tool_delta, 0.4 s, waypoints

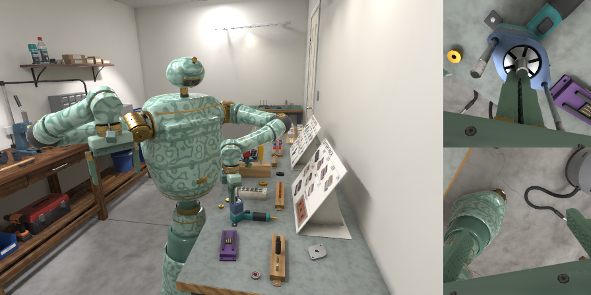R -319 288 708, 0 100 0, -78 0 -63, 110. L 21 519 960, -1 100 -1, 30 -1 -96, 2. Base. Camera 613, -1 29 96, 100 4 0

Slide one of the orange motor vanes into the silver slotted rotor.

R500500500500500500500 L500500500501500501512 B500500500
